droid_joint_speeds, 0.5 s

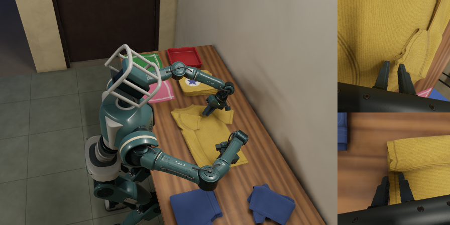R joints 91 42 -95 85 -74 102 -150, 449 -234 39, -37 0 -93, -22 97 9, 20. L joints 98 8 -121 44 -47 104 -60, 510 127 41, -53 0 -85, -85 0 53, 18. Torso joints 254. Base. Camera -114 -1090 1384, 22 67 -71, 96 -26 5

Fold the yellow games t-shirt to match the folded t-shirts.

[0.07, 0.06, 0.03, 0.11, -0.09, -0.08, 0.17, 0.82, 0.15, 0.06, -0.07, 0.19, 0.01, -0.18, 0.05, 0.83, -0.001, 0.000, 0.000, 0.000]
